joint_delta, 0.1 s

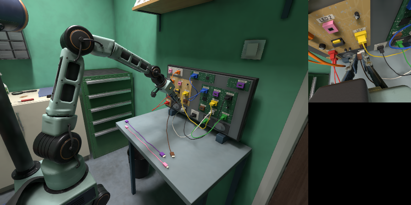R joints -27 18 -30 102 8 18 2, 685 -8 171, 71 -9 -70, -13 -99 -1, 17. Torso joints 147. Base. Camera -14 -516 488, 65 67 -37, 72 -69 2

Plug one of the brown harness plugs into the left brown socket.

R522500515503511489480483 B500500500
